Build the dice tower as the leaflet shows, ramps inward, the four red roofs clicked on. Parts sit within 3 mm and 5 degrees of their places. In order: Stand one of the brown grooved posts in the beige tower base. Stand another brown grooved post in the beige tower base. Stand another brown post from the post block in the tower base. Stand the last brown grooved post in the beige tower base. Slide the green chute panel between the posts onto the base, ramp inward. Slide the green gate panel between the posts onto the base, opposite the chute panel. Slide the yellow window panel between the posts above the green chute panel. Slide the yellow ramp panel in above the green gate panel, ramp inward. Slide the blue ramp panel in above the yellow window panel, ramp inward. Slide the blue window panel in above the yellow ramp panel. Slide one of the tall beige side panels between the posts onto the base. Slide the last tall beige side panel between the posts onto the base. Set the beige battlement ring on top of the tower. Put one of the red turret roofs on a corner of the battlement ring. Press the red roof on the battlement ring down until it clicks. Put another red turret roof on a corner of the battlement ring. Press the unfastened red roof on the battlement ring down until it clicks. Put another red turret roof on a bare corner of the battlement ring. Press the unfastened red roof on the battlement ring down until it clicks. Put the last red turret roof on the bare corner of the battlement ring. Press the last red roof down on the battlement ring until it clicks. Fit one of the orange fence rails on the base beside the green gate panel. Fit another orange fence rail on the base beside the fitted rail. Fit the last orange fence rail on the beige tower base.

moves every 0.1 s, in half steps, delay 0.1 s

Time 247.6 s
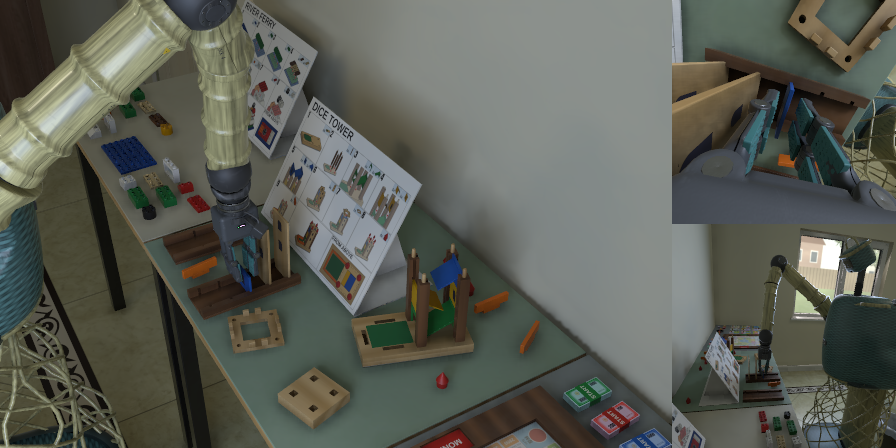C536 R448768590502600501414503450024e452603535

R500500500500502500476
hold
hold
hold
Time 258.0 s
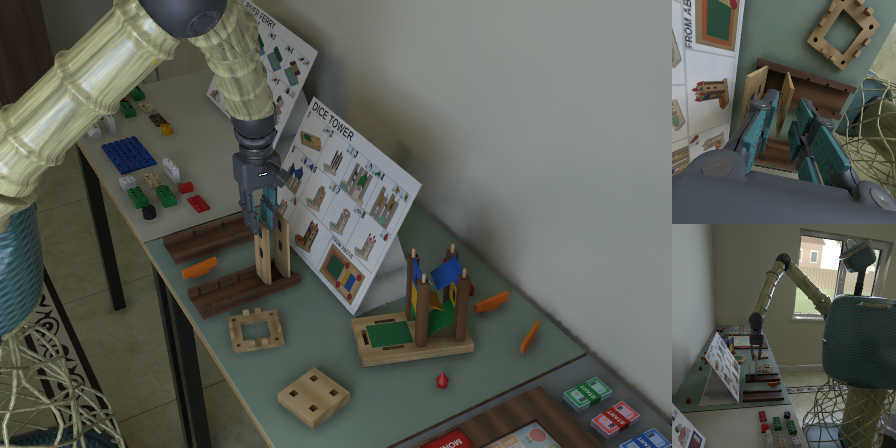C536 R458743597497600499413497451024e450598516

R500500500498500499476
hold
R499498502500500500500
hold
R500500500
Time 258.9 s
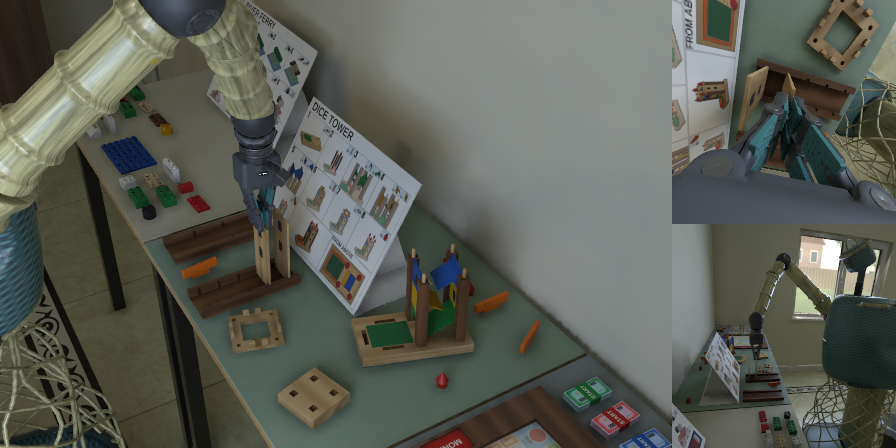C536 R458742597497600498413497451004e450597516

R516424475500488500500
R538418458500478500500
R560416452500470500500
R578418451500464500500
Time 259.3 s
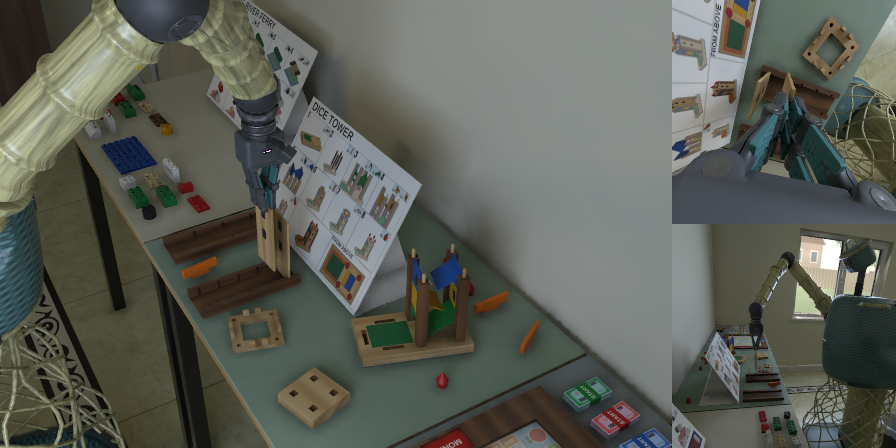C536 R463727592498600499418498443004e447594500

R587426452500458500500e509528407
R594430453500456500500e512534417
R597436452498454499500e510534433
R600440455500452497500
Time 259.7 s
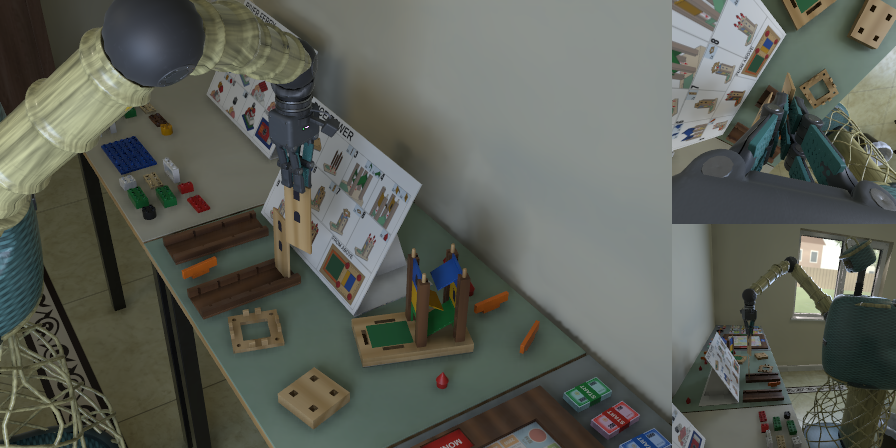C536 R481709581498600499439498421004e448599479

R602442459501452498500
R607446460500452500500
R608452461498454499500
R612458463500456497500e524536491
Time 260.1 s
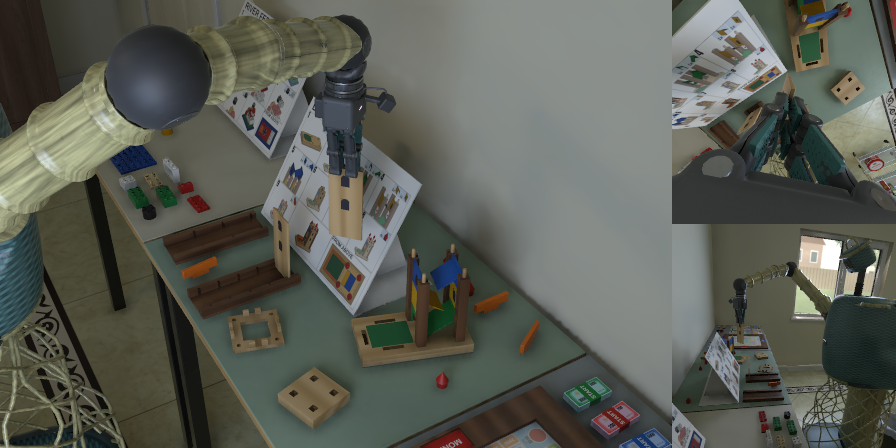C536 R504696571499600500471500404004e450606469

R615466465501456498500
R613480471501460498500
R605500483501468498500
R578520495500476497500
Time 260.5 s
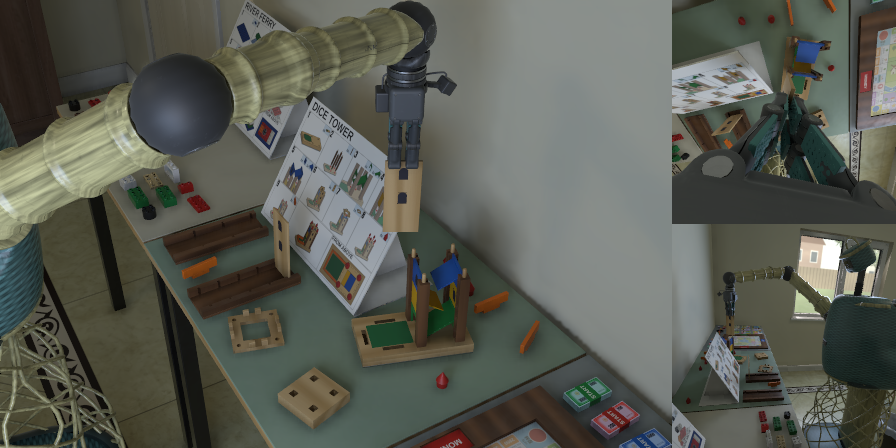C536 R529688563499600501504501400004e456614469

R544534505500484497500
R517532510500492497500
R504516508
R499504504500498500500
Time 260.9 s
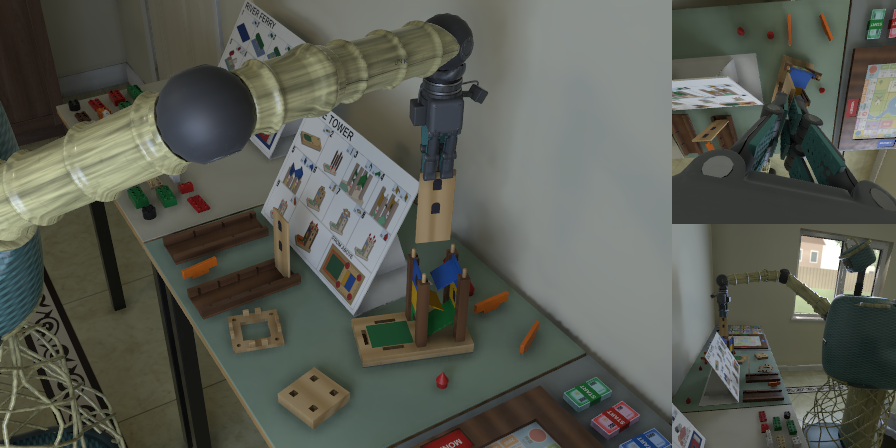C536 R541693562500600501516501401004e461620474

hold
hold
hold
R499502502
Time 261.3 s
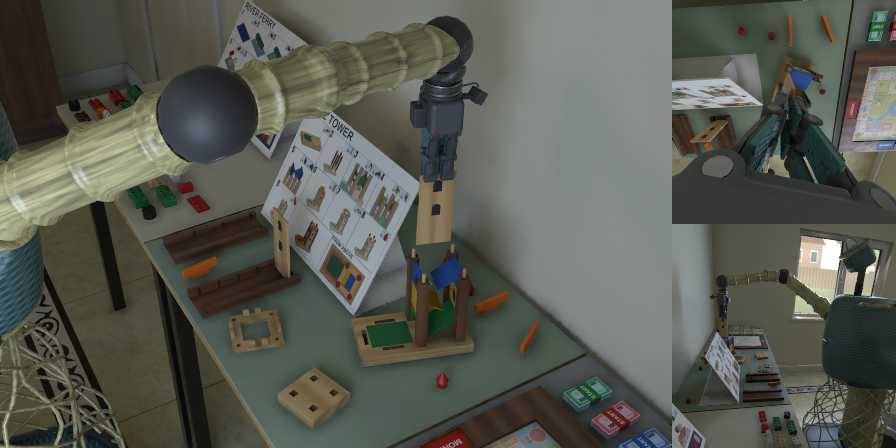C536 R541695563500600501518501402004e461620474

R497506500498500499500
R497506500
R497506500
R499508502501500498500e503508492
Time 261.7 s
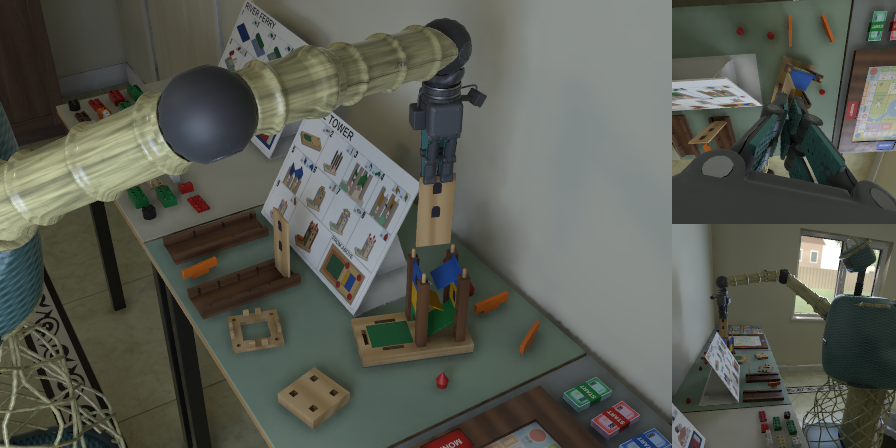C536 R541696563500600500518500402004e461620474

R500510500
R500508500
R499508502
R498508503
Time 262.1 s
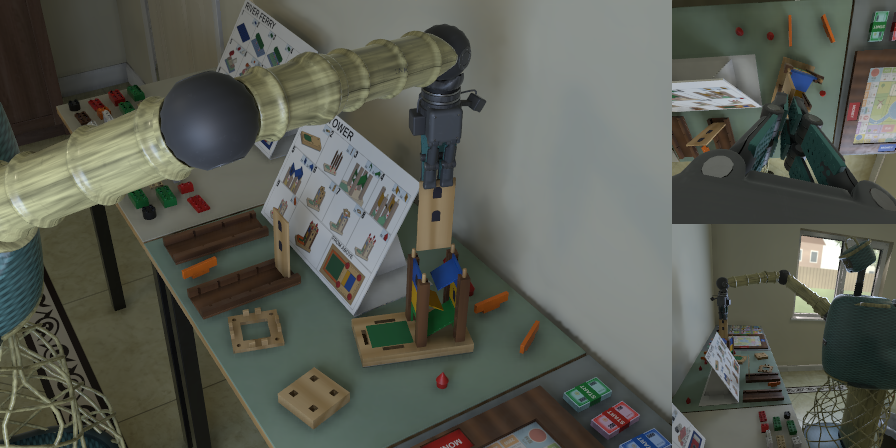C536 R541698563501600501518501402004e462621473

R499508502
R500508500
R500510500
R499510502
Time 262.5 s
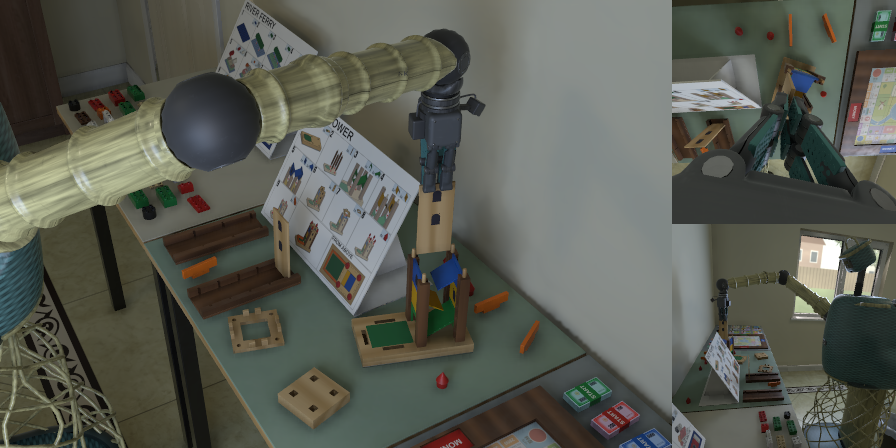C536 R541700563501600501518501402004e462622473

R499508502
R497508500
R497506500
hold
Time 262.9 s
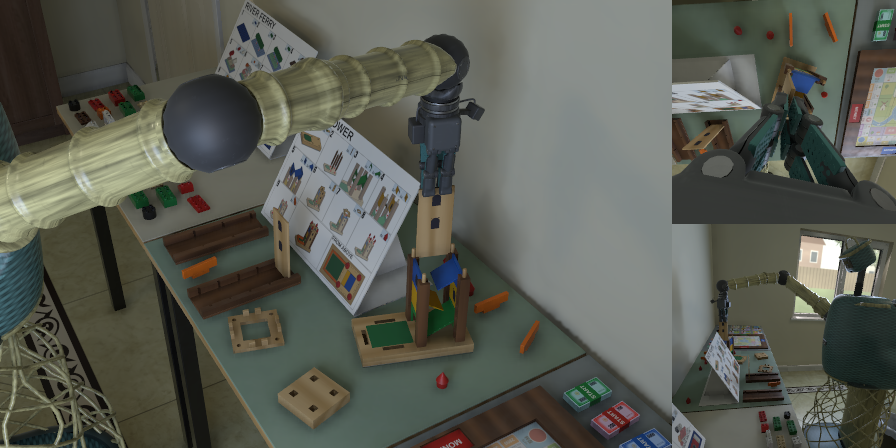C536 R541702563501600501518501402004e463622473

R500500500
hold
R499500502
R499512502
R499536502
R500558500
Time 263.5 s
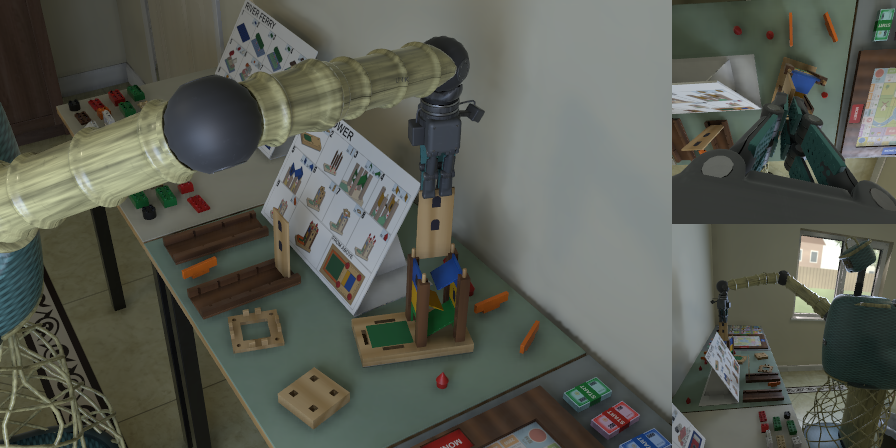C536 R541704563501600501518501402004e463623473

R500568500e514528501
R499570502e516532502
R499572502e515530503
R499572502e515530503
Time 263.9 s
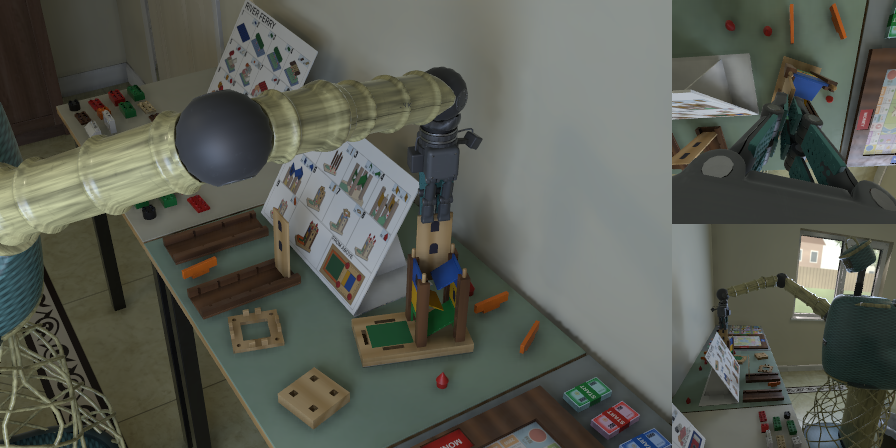C536 R541718563501600501517500402004e466628474

R499572502e515530506
R498566499e514526505
R498552499e512522507
R498534499e508516503
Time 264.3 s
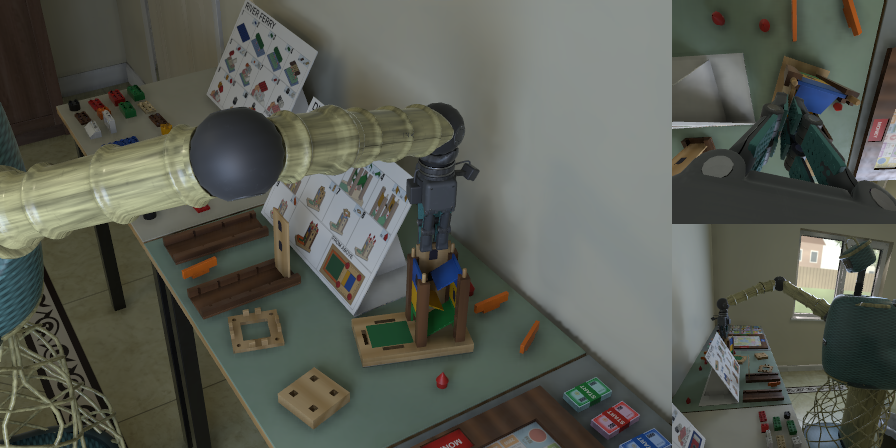C536 R541734563501600501517500402004e469635475

R499514502
R499500502
hold
hold
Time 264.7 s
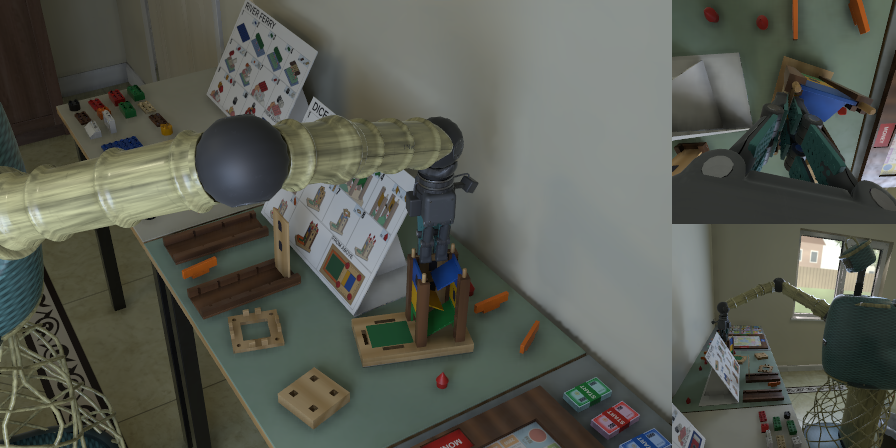C536 R541739563501600501517501402004e470637476

hold
R500498500500500500518
hold
hold
hold
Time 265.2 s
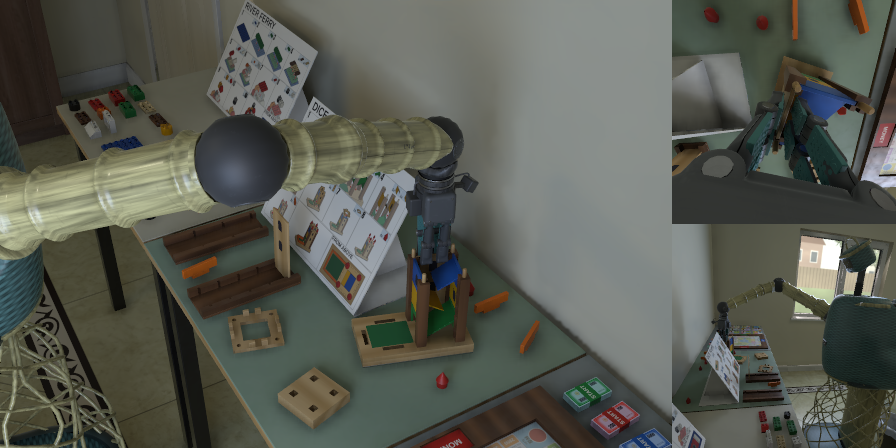C536 R541738563501600501517501402023e470637476

R499496502
R499474502
R495450504
R477446511500506500500
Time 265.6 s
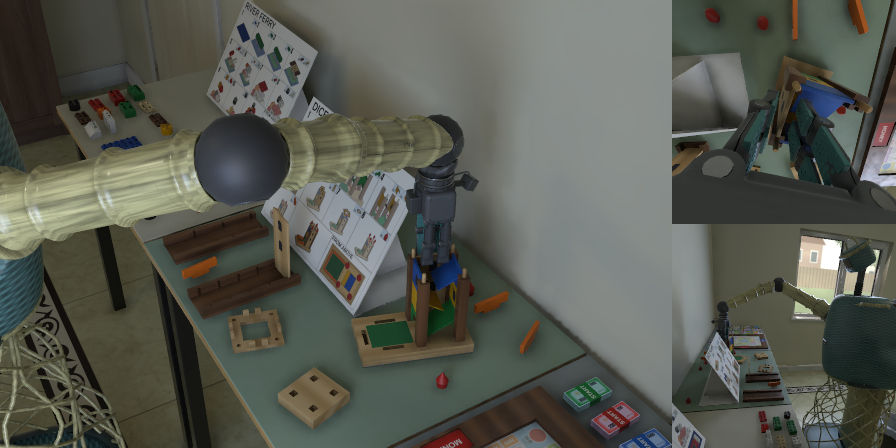C536 R541737563501600501517501402024e470636475

R456458522500514500500
R430470538499526502500e484462505
R409480550499538502500e483458513
R397488556500546500500e482452521
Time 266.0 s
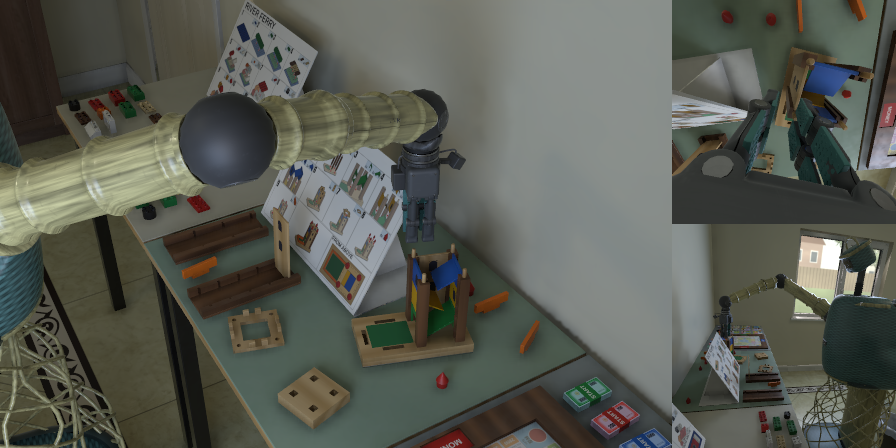C536 R532727567501600501506501400024e466628475

R394494556500550500500e480450530
R394500556500552500500e480450537
R396504557502556501500
R394506556500556503500
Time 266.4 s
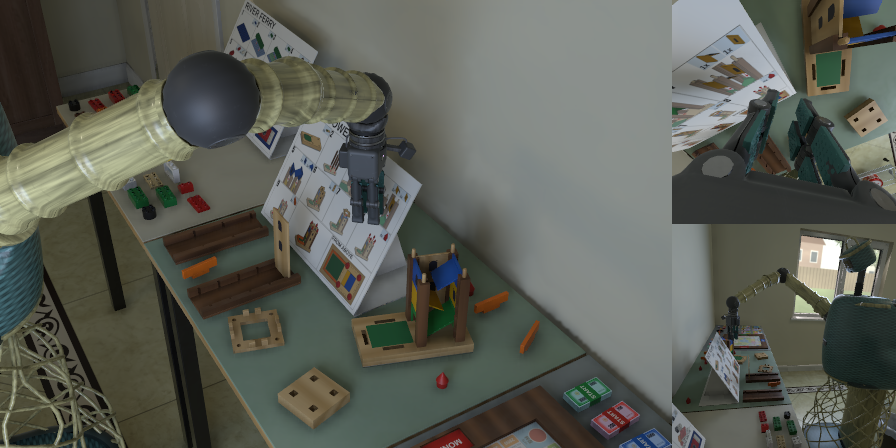C536 R509726580501600500470501405024e462617482

R394510556500556503500
R396516557502554501500e477454568
R398520554502550501500e477460572
R404528549500544500500e477466578
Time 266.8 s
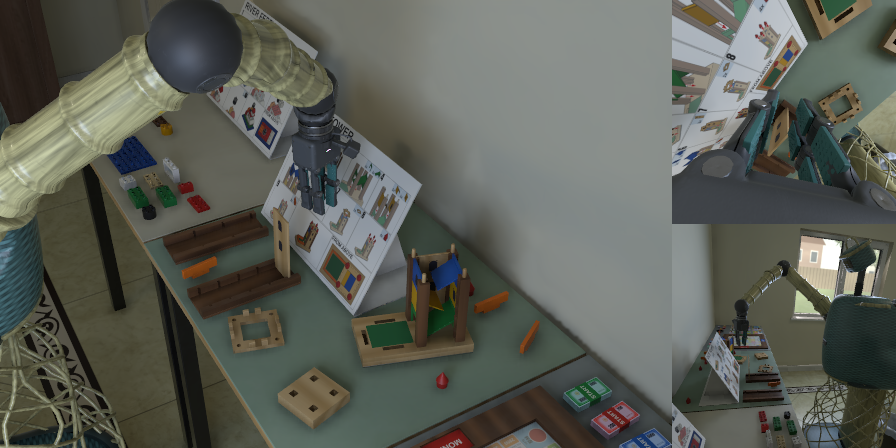C536 R485728592501600500433501426024e456605495

R418534544500538500500e480474577
R446538530500526503500
R474534515500514503500
R492522504502506501500
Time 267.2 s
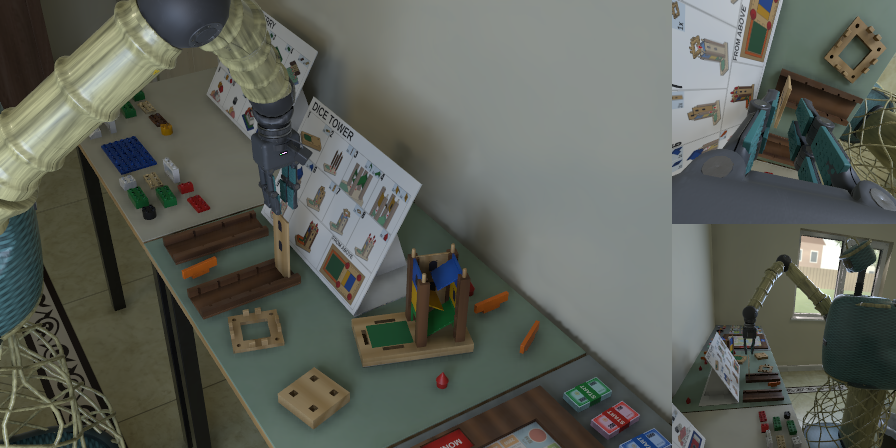C536 R468735601501600500415500448024e452599512

hold
hold
hold
R506510502498500503500
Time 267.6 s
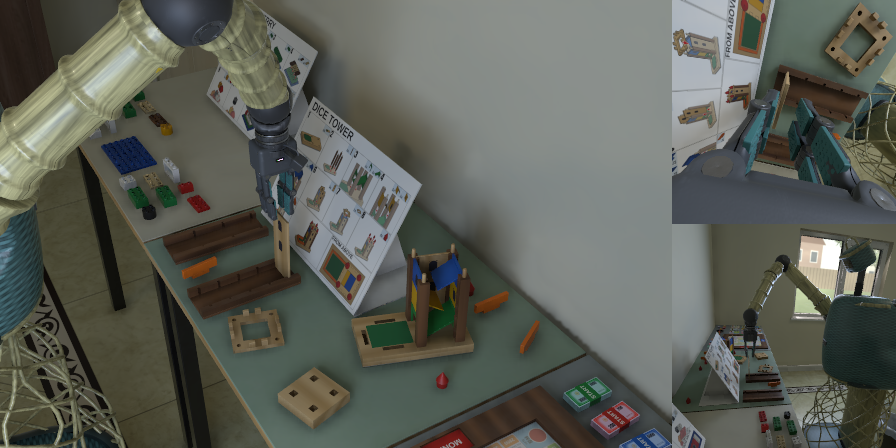C536 R467738601500600500413500450024e452600514

R509522504498502506500
R506526505
R502522501499500502500
hold
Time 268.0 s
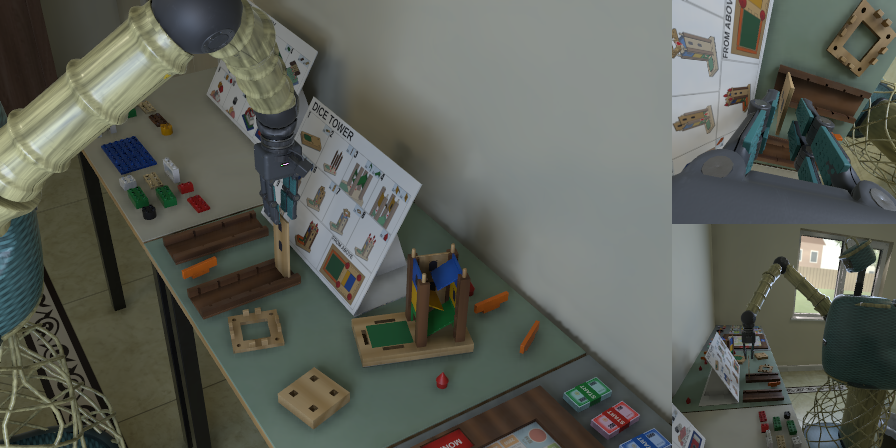C536 R468742602497600499413497451024e455603515

R499502502
hold
R500500500
hold
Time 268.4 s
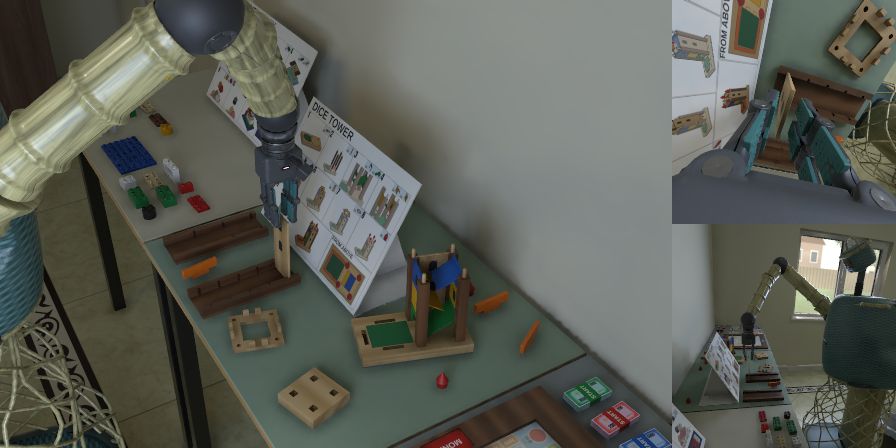C536 R468744602497600499413497451024e456604516

hold
R500500500500500500476
hold
hold
hold
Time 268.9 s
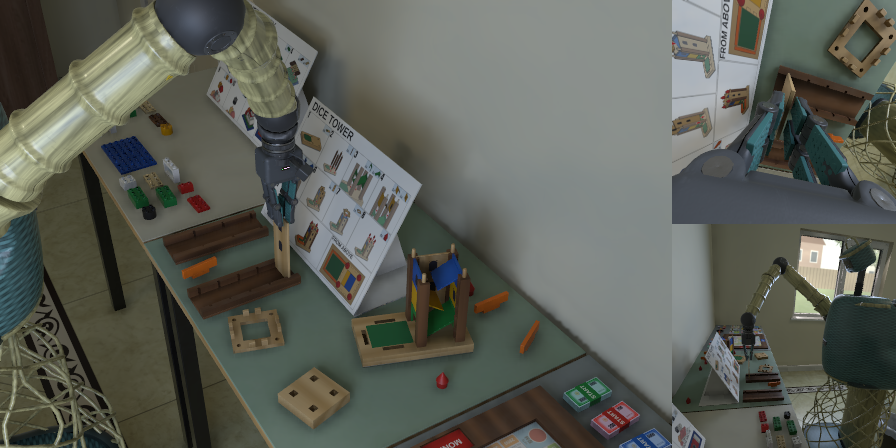C536 R468744602497600499413497451004e456604516

hold
hold
R499486502
R499462502
R509434492500494500500
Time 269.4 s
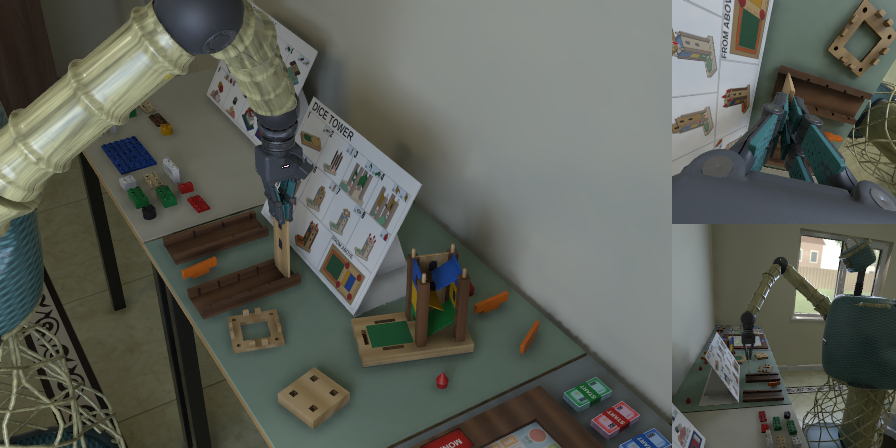C536 R468741602497600499413497451004e455604516

R527414477500486500500e488482432
R548410461500478500500e494494411
R568414448500468500500e498504404
R581422441500462500500e500512406
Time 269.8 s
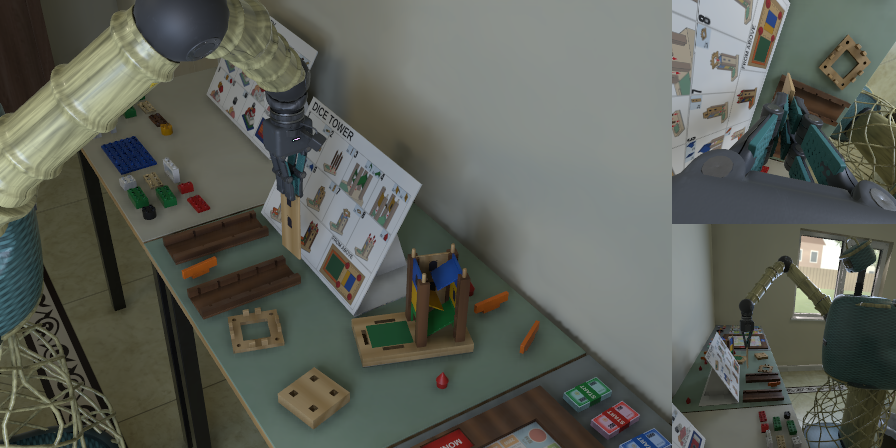C536 R476723596498600499420498439004e452600502

R583428437500460500500e501518411
R586434434500456497500e503524418
R591438433500454497500e503526425
R593442432501454498500e503530435
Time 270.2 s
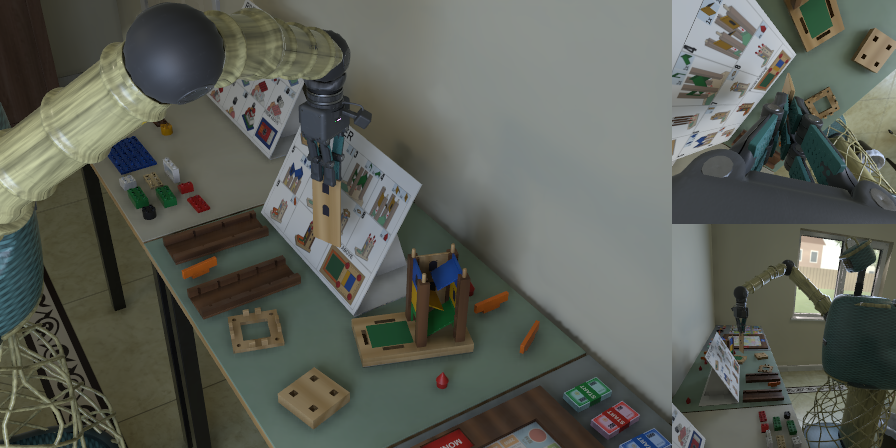C536 R495707582499600499444499417004e453604482

R594446430500454500500e504532441
R595450428498454499500e506532452
R597454430500454497500e505530459
R597458430501454498500e508532466
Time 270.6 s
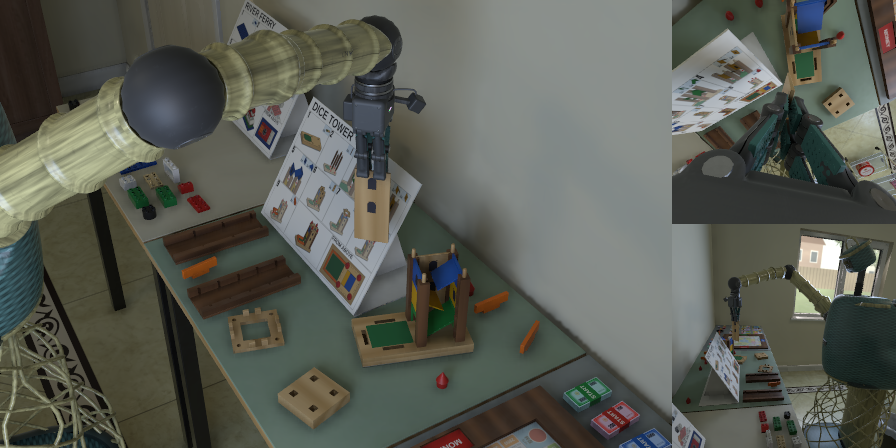C536 R516695566499600500476500403004e453611468

R599464426501458498500e512532474
R597480430500462497500e515532483
R587500435500468497500e517532490
R566518451498476499500e516530495
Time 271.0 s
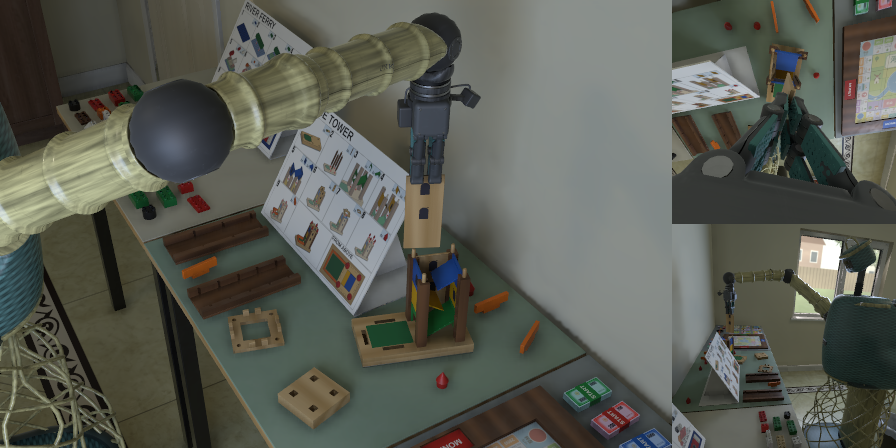C536 R535689552500600501504501400004e456618462

R536534475498484499500
R513532492500492497500
R502516501
hold
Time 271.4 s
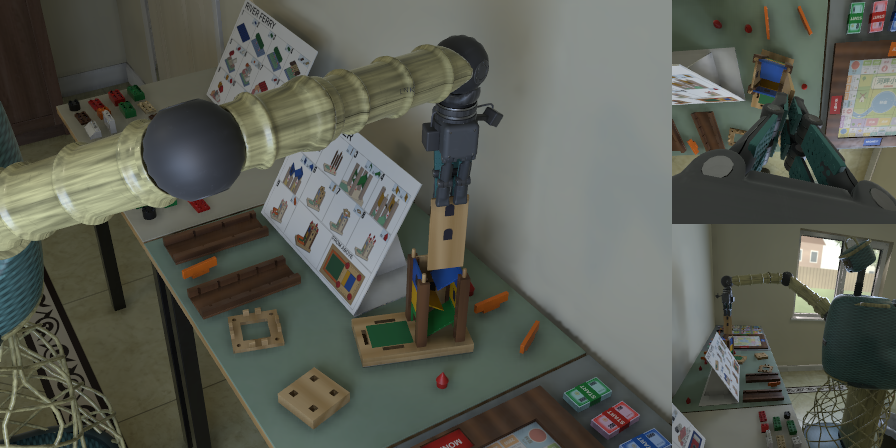C536 R545695544500600501517501402004e459624461

hold
hold
R499500502
R499502502
R499504502
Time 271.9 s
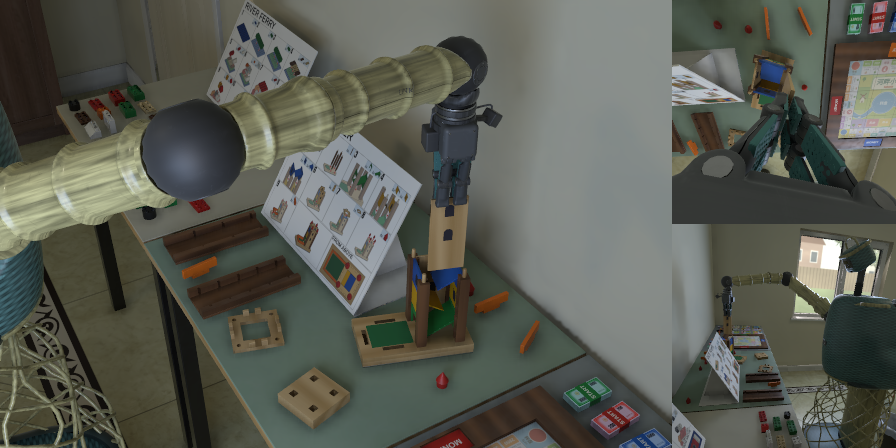C536 R545695544501600501517501402004e459624460

R499506502499500502500
R499506502
R499508502
R499508502
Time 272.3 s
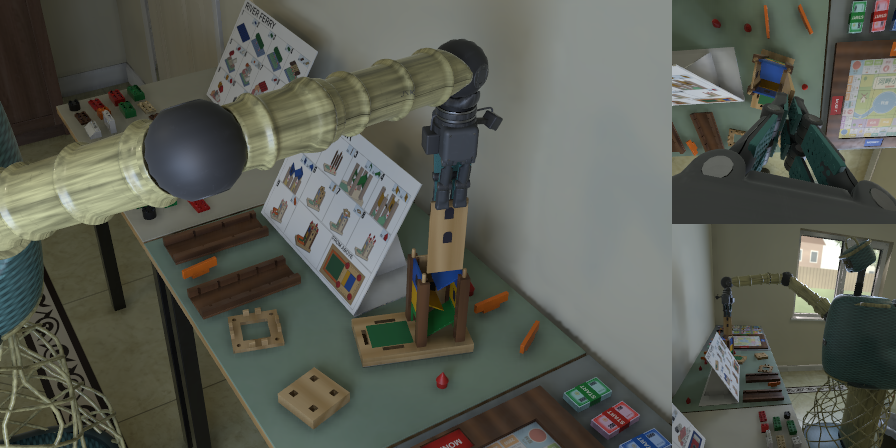C536 R545697545500600501517501401004e459624461

R500508500
R500510500
R497510500
R497508500
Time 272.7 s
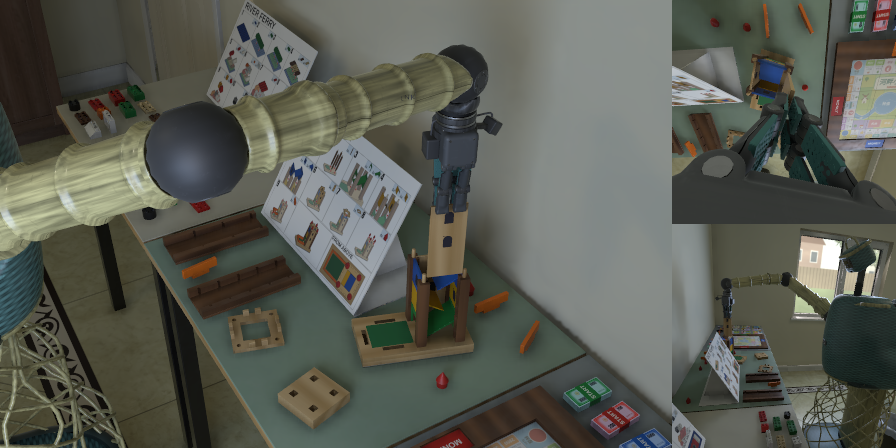C536 R545699544500600501517501401004e460625461

R499508502
R499508502
R499508502
R499508502
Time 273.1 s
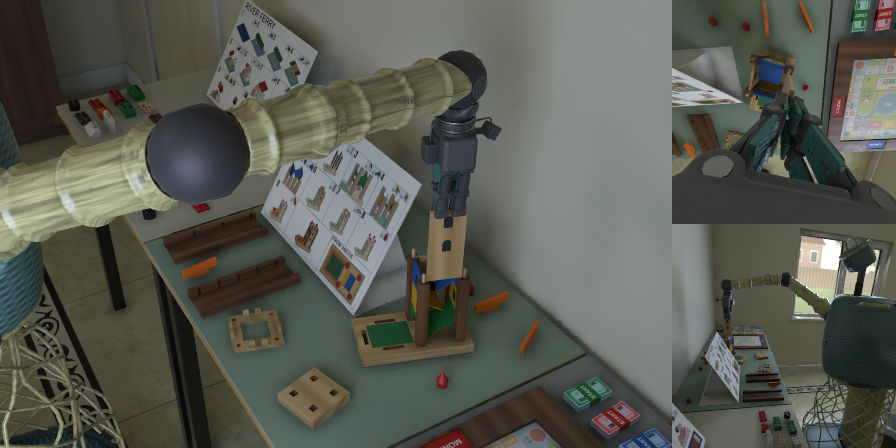C536 R545701544500600501517501401004e460625461

R499508502
R499506502
hold
hold
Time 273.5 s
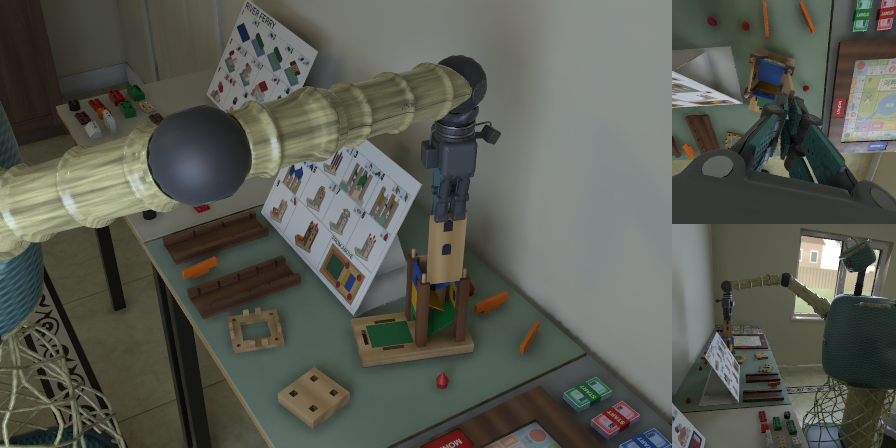C536 R545703545500600501517501401004e460626461

hold
hold
R500524500
R500550500e508522496
R499566502e511528496
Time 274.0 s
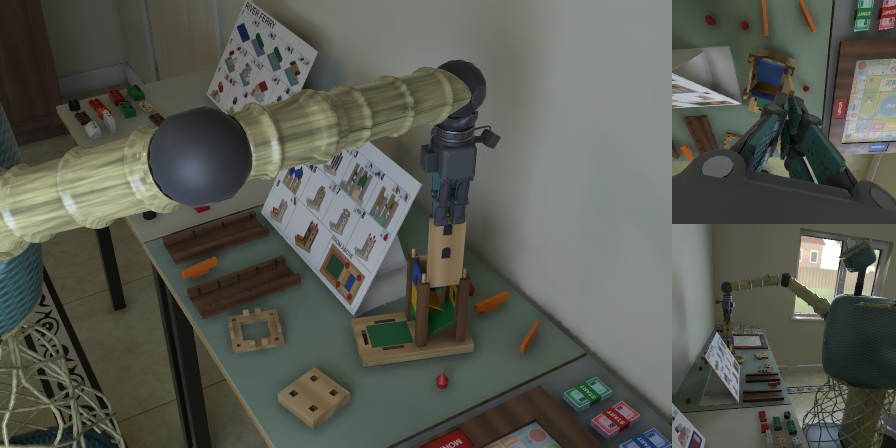C536 R544707544500600501517501401004e460627461

R499572502e512530497
R500572500
R498572499
R499572502
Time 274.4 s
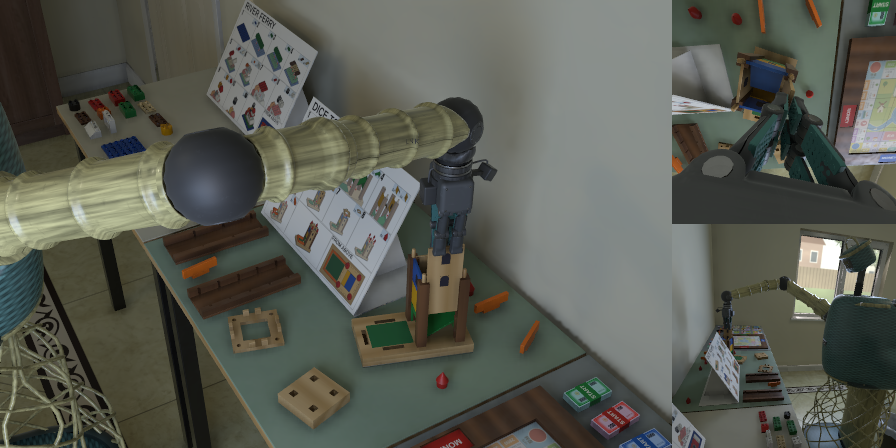C536 R545722545500600501517501401004e464633461

R499570502
R499558502
R497544500
R498522499
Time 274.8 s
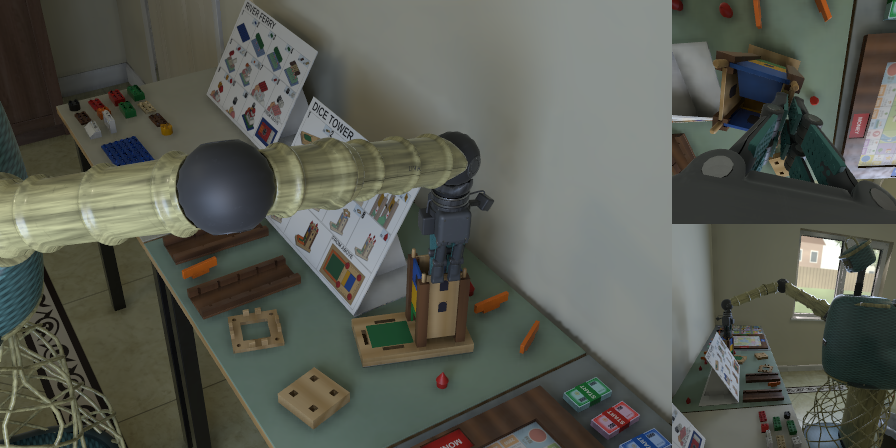C536 R545737545500600501517501401004e466638463

hold
R499498502
hold
R499498502500500500518
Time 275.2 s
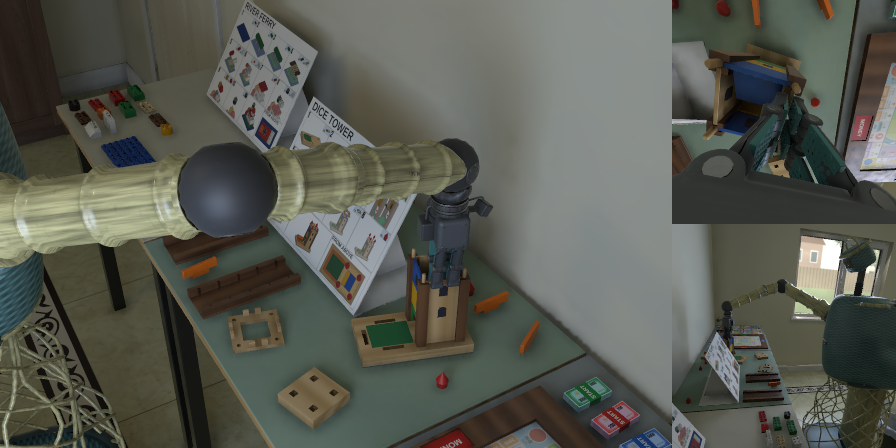C536 R545739545500600501517501401004e467639463

hold
hold
hold
hold
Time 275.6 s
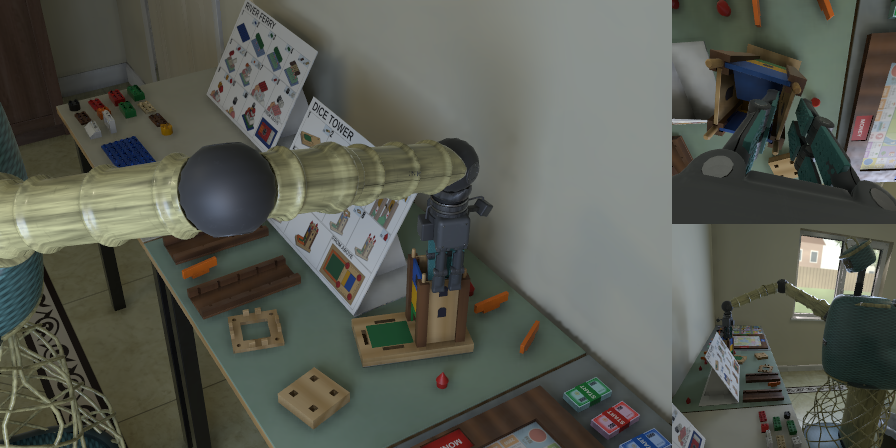C536 R545739545500600501517501401024e467639463

hold
R500472500500500500540e496496492
R496448502500500500540e489486487
R475452504500500500540
R448474509500500500540
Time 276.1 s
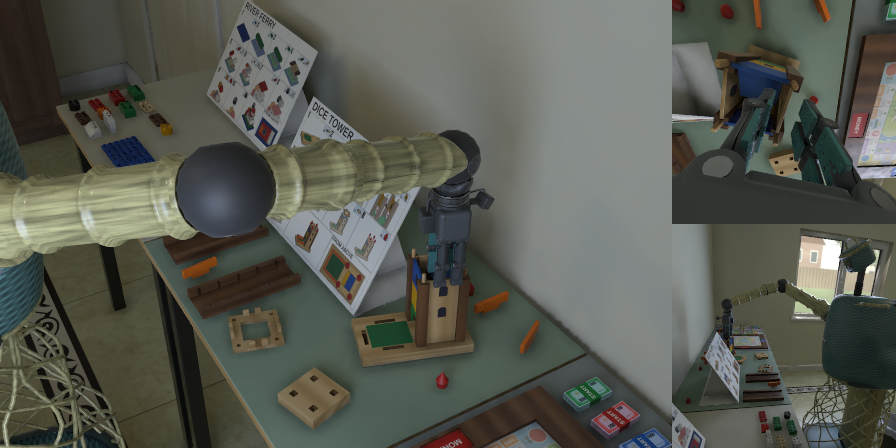C536 R545733545500600501517501401043e466638462

R419498515500498500540
R395514517500498500534e478484466
R385526517e479490467
R385534517e485494477
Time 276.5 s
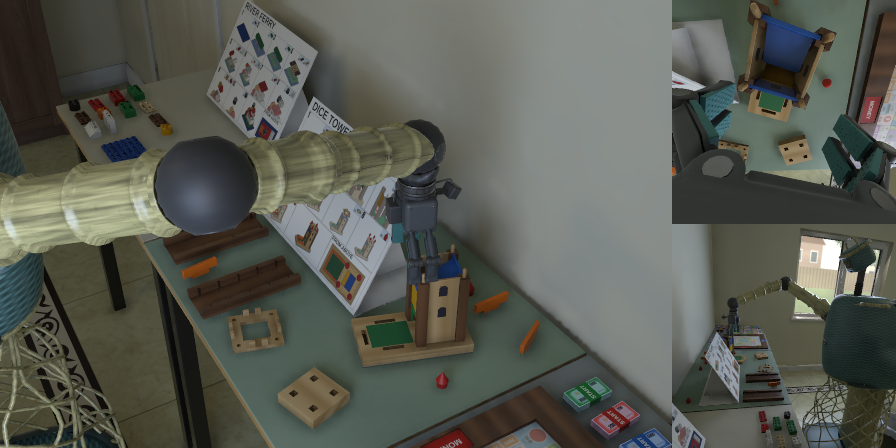C536 R528732547501600501518501402112e461633455

R387540519499498502500e489496482
R387544519e494498488
R387546519500498503500
R388548517502498501500
